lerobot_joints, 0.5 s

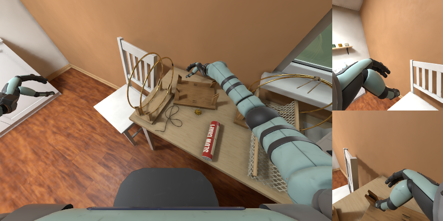R joints 57 28 -30 53 74 -43 46, 714 -132 882, 14 67 -73, 99 -17 4, 48, tips 13 9 105, 18 69 105, 3 70 105. L joints -15 57 33 129 61 -55 78, 440 442 1041, 62 -35 -70, -74 -57 -37, 44, tips 12 -11 105, 18 -68 105, 3 -67 106. Torso joints 245. Base. Head 0 50. Camera 132 1 1357, 54 0 -84, 0 -100 0
{"right_j1.pos": 57.4, "right_j2.pos": 28.1, "right_j3.pos": -29.9, "right_j4.pos": 53.3, "right_j5.pos": 73.6, "right_j6.pos": -42.8, "right_j7.pos": 46.4, "right_grip.pos": 60, "right_thumb_x.pos": 12.5, "right_thumb_y.pos": 8.8, "right_thumb_z.pos": 104.6, "right_index_x.pos": 17.9, "right_index_y.pos": 69.4, "right_index_z.pos": 105.0, "right_middle_x.pos": 3.3, "right_middle_y.pos": 69.9, "right_middle_z.pos": 105.3, "left_j1.pos": -14.8, "left_j2.pos": 56.7, "left_j3.pos": 32.8, "left_j4.pos": 128.9, "left_j5.pos": 60.6, "left_j6.pos": -55.1, "left_j7.pos": 78.5, "left_grip.pos": 55, "left_thumb_x.pos": 12.3, "left_thumb_y.pos": -11.0, "left_thumb_z.pos": 104.7, "left_index_x.pos": 17.8, "left_index_y.pos": -67.8, "left_index_z.pos": 105.1, "left_middle_x.pos": 3.0, "left_middle_y.pos": -67.3, "left_middle_z.pos": 105.8, "t1.pos": 244.6, "forward.pos": 0.0, "left.pos": 0.0, "turn_left.pos": 0.0, "pan.pos": 0.0, "tilt.pos": 50.0}

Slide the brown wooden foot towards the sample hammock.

{"right_j1.pos": 55.4, "right_j2.pos": 23.0, "right_j3.pos": -30.9, "right_j4.pos": 48.6, "right_j5.pos": 68.3, "right_j6.pos": -29.7, "right_j7.pos": 37.0, "right_grip.pos": 60, "right_thumb_x.pos": 12.6, "right_thumb_y.pos": 8.3, "right_thumb_z.pos": 104.6, "right_index_x.pos": 17.9, "right_index_y.pos": 69.6, "right_index_z.pos": 105.0, "right_middle_x.pos": 3.3, "right_middle_y.pos": 69.5, "right_middle_z.pos": 105.2, "left_j1.pos": -14.8, "left_j2.pos": 56.7, "left_j3.pos": 32.8, "left_j4.pos": 128.9, "left_j5.pos": 60.6, "left_j6.pos": -55.0, "left_j7.pos": 78.5, "left_grip.pos": 55, "left_thumb_x.pos": 12.9, "left_thumb_y.pos": -10.3, "left_thumb_z.pos": 104.5, "left_index_x.pos": 17.7, "left_index_y.pos": -68.1, "left_index_z.pos": 105.6, "left_middle_x.pos": 3.1, "left_middle_y.pos": -66.7, "left_middle_z.pos": 105.4, "t1.pos": 244.6, "forward.pos": 0.1, "left.pos": 0.1, "turn_left.pos": 0.0, "pan.pos": 0.0, "tilt.pos": 50.0}
